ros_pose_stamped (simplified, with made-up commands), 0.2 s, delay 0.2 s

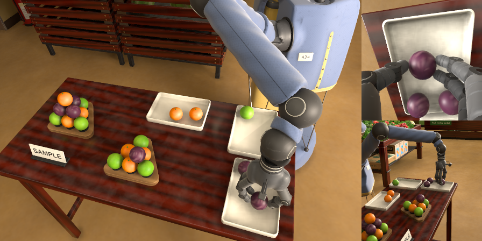R 806 -492 57, 1 0 -100, -59 -81 -1, 45, tips 0 -34 176, 15 33 178, -15 33 178. Base. Camera 1162 -739 833, -68 5 -73, 13 99 -6
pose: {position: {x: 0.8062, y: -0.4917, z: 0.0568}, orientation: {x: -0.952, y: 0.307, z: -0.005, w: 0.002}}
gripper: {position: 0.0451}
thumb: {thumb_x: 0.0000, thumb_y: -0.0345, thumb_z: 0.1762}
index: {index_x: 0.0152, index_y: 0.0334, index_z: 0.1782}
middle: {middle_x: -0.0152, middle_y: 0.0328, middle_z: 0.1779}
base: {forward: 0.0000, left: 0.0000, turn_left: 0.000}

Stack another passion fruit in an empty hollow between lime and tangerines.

pose: {position: {x: 0.7812, y: -0.5247, z: 0.1174}, orientation: {x: -0.952, y: 0.305, z: -0.005, w: 0.002}}
gripper: {position: 0.0306}
thumb: {thumb_x: 0.0000, thumb_y: -0.0268, thumb_z: 0.1745}
index: {index_x: 0.0152, index_y: 0.0269, index_z: 0.1771}
middle: {middle_x: -0.0152, middle_y: 0.0280, middle_z: 0.1769}
base: {forward: 0.0000, left: 0.0001, turn_left: 0.000}
